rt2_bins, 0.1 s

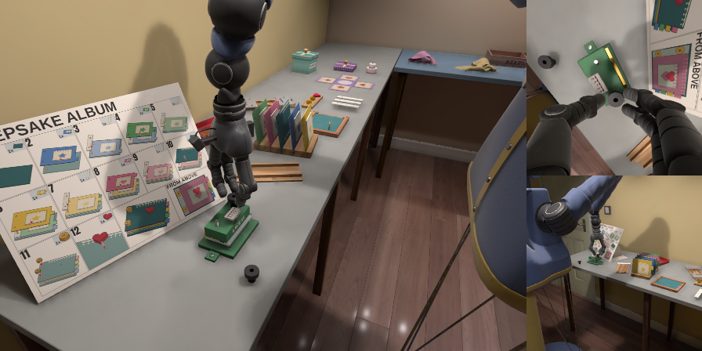R 606 48 95, 0 -1 -100, 86 -51 0, 27, tips 0 -26 176, 15 24 178, -15 24 178. Base. Camera 303 552 509, 36 -77 -54, -90 -43 1

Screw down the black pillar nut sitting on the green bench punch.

0 128 128 127 128 128 159 223 128 130 128 128 126 128 128 126 128 128 128 128
